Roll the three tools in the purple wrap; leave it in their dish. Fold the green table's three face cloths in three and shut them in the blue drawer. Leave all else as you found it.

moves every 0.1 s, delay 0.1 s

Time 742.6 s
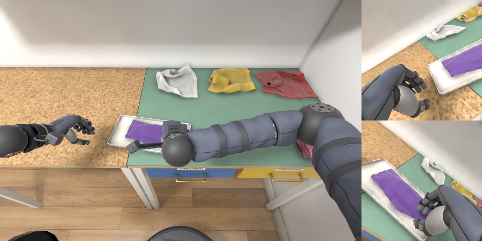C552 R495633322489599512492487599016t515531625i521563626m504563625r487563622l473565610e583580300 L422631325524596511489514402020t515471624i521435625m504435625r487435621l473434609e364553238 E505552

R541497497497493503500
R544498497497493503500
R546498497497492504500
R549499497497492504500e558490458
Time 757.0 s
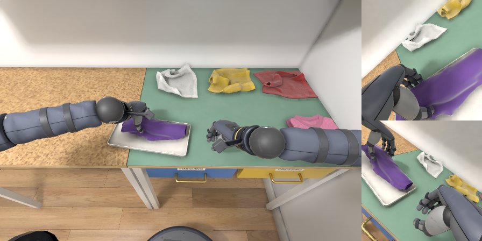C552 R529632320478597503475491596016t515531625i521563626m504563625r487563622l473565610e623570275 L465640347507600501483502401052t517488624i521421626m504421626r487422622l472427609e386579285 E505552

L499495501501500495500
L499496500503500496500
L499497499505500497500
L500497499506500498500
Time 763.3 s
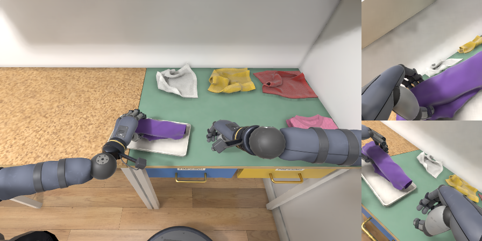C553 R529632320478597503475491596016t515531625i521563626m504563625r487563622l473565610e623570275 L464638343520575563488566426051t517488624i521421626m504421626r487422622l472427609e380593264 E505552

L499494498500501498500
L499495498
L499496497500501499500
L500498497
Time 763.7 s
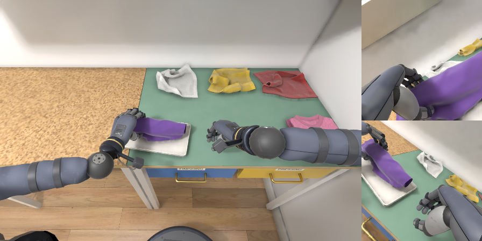C553 R529632320478597503475491596016t515531625i521563626m504563625r487563622l473565610e623570275 L464636342522575563488566426051t517488624i521421626m504421626r487422622l472427609e379591263 E505552

L500499496499500500500
L500500495499500500500
L499499495499500500500
L498500494
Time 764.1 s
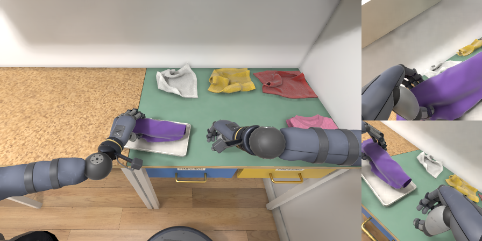C553 R529632320478597503475491596016t515531625i521563626m504563625r487563622l473565610e623570275 L464635340523576561487564425051t517488624i521421626m504421626r487422622l472427609e378591262 E505552

L498500493499500500500
L499500492
L499500492499500500500
L499500492
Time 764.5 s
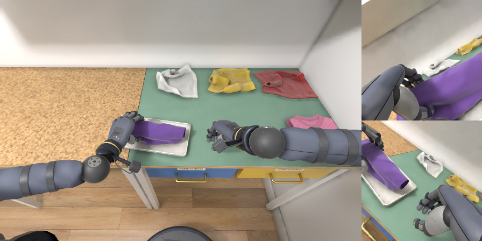C552 R529632320478597503475491596016t515531625i521563626m504563625r487563622l473565610e623570275 L463636337523577560487563424051t517487624i521421626m504421626r487422622l472427609e377590261 E505552

L499500492499500500500
L499500494
hold
L500500500
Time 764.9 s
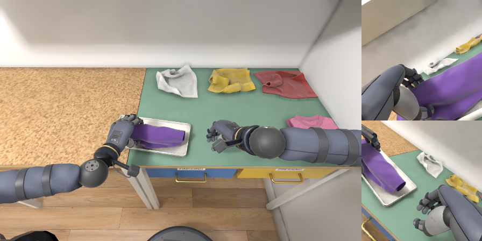C552 R529632320478597503475491596016t515531625i521563626m504563625r487563622l473565610e623570275 L463636334522578558487562422051t517487624i521421626m504421626r487422622l472427609e376589260 E505552

hold
hold
hold
L500499498500502500500
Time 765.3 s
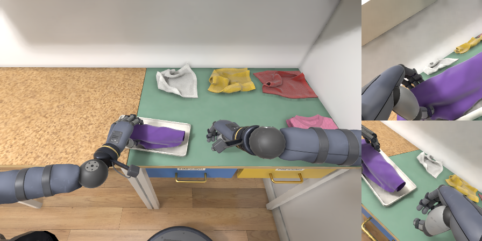C552 R529632320478597503475491596016t515531625i521563626m504563625r487563622l473565610e623570275 L463636334523578558487562422051t517487624i521422626m504421626r487422622l472427609e376589260 E505552

L500500496499504500500
L500500496499504500500
L500500496500504500500
L500500496500504501500
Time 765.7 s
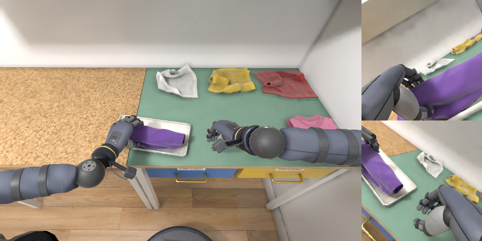C552 R529632320478597503475491596016t515531625i521563626m504563625r487563622l473565610e623570275 L463637333526579556483561423051t517487624i521422626m504421626r487422622l472427609e375587259 E505552

L500501496499503501500
L500501496499503500500
L500502496499503500500
L500502496499502500500
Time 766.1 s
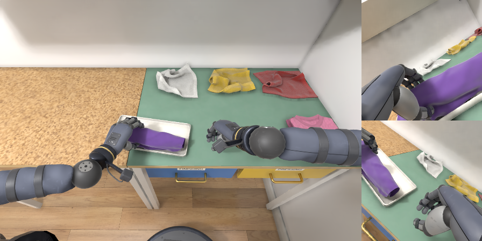C552 R529632320478597503475491596016t515531625i521563626m504563625r487563622l473565610e623570275 L463638331527580553478559423051t517487624i521422626m504421626r487422622l472427609e374585258 E505552

L500502497498502500500
L500501497
L499501497499501500500
L500502496498501501500
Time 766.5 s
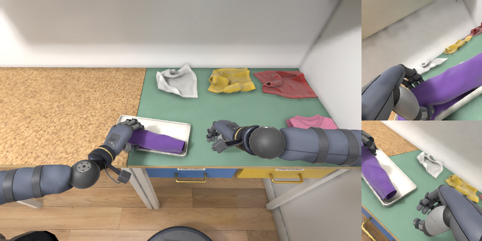C553 R529632320478597503475491596016t515531625i521563626m504563625r487563622l473565610e623570275 L463639329528581551476558422050t517487624i521422625m504421625r487423622l472427609e373584257 E505552

L500502496t501464491i499519496m501512497r500504499l500501500
L500501496499500501500
L500502496498499501500
L500502497498499501500
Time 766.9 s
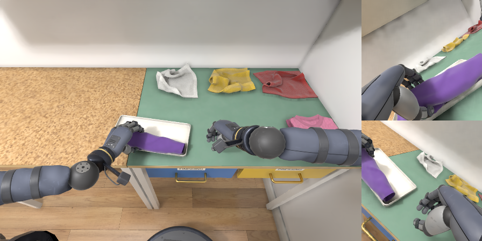C552 R529632320478597503475491596016t515531625i521563626m504563625r487563622l473565610e623570275 L463640328527583548476555420050t517487624i520422625m504421625r487423621l472428609e373584257 E505552

L500502497499500501500
hold
hold
Li500520496
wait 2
L500499502499500501500
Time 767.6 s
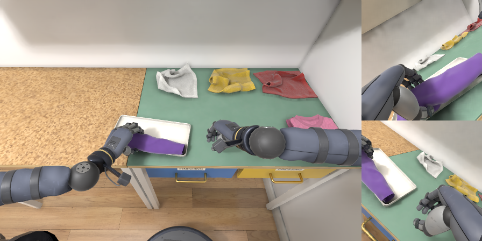C552 R529632320478597503475491596016t515531625i521563626m504563625r487563622l473565610e623570275 L463640327526584547475553419050t517487624i520422625m504422625r487423621l472428609e373584257 E505552

L501500503497499501500
L501500504496499501500
L501500505496500501500
L501500505497500501500
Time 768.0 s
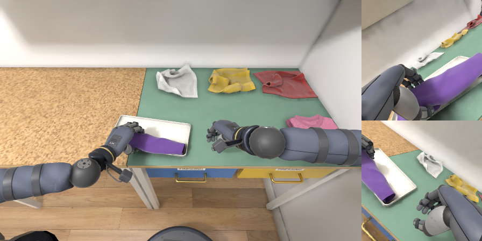C552 R529632320478597503475491596016t515531625i521563626m504563625r487563622l473565610e623570275 L463641328524586544475549417050t517487624i520422625m504422625r487423621l472428609e374584259 E505552

L501500505497499501500
L501501504496499501500e502497509
L501500504496500501500
L500500505496500501500
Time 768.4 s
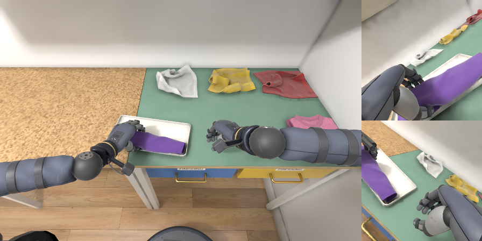C552 R529632320478597503475491596016t515531625i521563626m504563625r487563622l473565610e623570275 L463641330522590538475543413050t517487624i520422625m504422625r487423621l472428609e375583263 E505552

L500501505496499502500m500512497
L501501505495499502500
L502501504495499501500
L501501505495499501500
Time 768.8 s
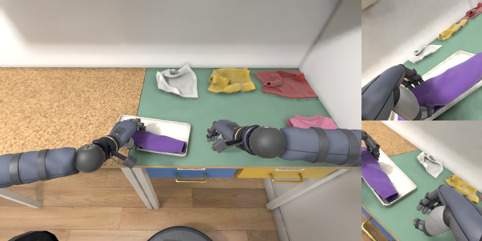C552 R529632320478597503475491596016t515531625i521563626m504563625r487563622l473565610e623570275 L463642332520593531475536410050t517487624i520422625m504422625r487424621l472428609e376582266 E505552

L500501504495500502500
L501501504496500502500
L501501504496500501500
L501502504495499501500
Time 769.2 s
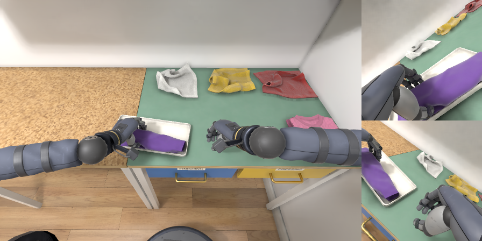C552 R529632320478597503475491596016t515531625i521563626m504563625r487563622l473565610e623570275 L464643334517595524475528408049t517487624i520422625m504422625r487424621l472428609e377582269 E505552

L501502504495499502500
L501502503495499502500
L501501503496499502500
L500502503496499502500
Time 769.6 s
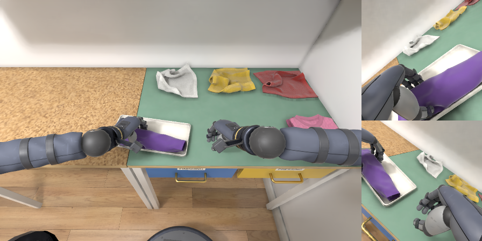C553 R529632320478597503475491596016t515531625i521563626m504563625r487563622l473565610e623570275 L464644335515598517475520405049t517487624i520423625m504422625r487424621l472428609e379582273 E505552

L500502503496499502500
L501501502497500501500
hold
L500500500
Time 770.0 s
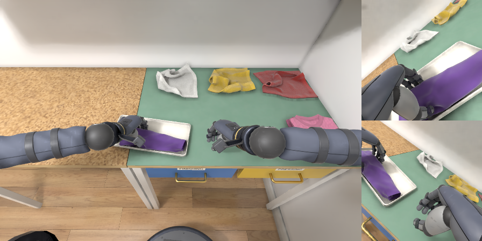C552 R529632320478597503475491596016t515531625i521563626m504563625r487563622l473565610e623570275 L464645336512599511475514404049t517487624i520422625m504422625r487424621l472428609e380581275 E505552

hold
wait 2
L500501500499500501500
L500502501497500502500
L501502501495500503500
